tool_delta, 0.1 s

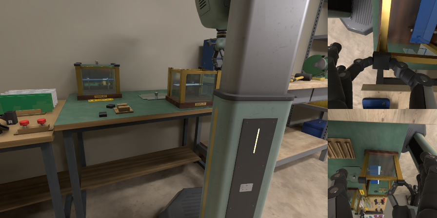R 433 -47 1076, -27 95 -14, 51 1 -86, 126, tips 0 -75 145, 23 74 147, 0 74 147, -23 74 147. L 303 28 924, 0 100 -1, -36 1 93, 25, tips 0 20 144, 23 -78 145, 0 -22 146, -23 -78 145. Base. Camera 1027, 1 29 96, 100 -3 0

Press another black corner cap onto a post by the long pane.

R500500500t500500500i500500500m500499500r500500500 L500501509500500500485t500468482i500500500m500550467r500500500 B500500500
